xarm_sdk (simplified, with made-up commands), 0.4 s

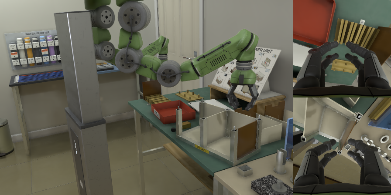R 406 -453 235, 0 0 -100, 54 -84 0, 29, tips 18 -23 147, 18 23 147, -18 23 147, -18 -23 146. L 511 300 167, 1 0 -100, -10 100 0, 18, tips 19 17 147, 18 -17 146, -18 -17 146, -18 16 146. Base. Camera -407 -1183 621, 44 84 -30, 87 -48 -6
right.set_servo_cartesian([406.2, -453.4, 234.8, 179.8, -0.1, 32.6])
right.set_gripper_position(198)
right.move_thumb(18.4, -22.7, 146.9)
right.move_index(18.4, 22.7, 147.2)
right.move_middle(-18.4, 22.7, 146.7)
right.move_ring(-18.4, -23.1, 146.3)
left.set_servo_cartesian([510.6, 299.6, 166.8, -179.9, 0.4, -174.3])
left.set_gripper_position(121)
left.move_thumb(18.7, 16.8, 146.7)
left.move_index(18.4, -17.1, 146.3)
left.move_middle(-18.4, -16.9, 146.3)
left.move_ring(-18.4, 16.4, 146.5)
base.move(0.0, 0.0, 0.0)

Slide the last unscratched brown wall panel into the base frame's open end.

right.set_servo_cartesian([406.5, -452.5, 235.1, 179.9, -0.2, 32.6])
right.set_gripper_position(201)
right.move_thumb(18.4, -22.5, 146.9)
right.move_index(18.4, 22.8, 147.1)
right.move_middle(-18.4, 22.8, 146.6)
right.move_ring(-18.4, -22.7, 146.3)
left.set_servo_cartesian([499.0, 377.6, 169.8, -179.8, 0.2, -179.8])
left.move_thumb(18.7, 17.0, 146.8)
left.move_index(18.4, -17.0, 146.3)
left.move_middle(-18.4, -17.4, 145.9)
left.move_ring(-18.4, 16.2, 146.1)
base.move(0.0, -0.1, 0.0)
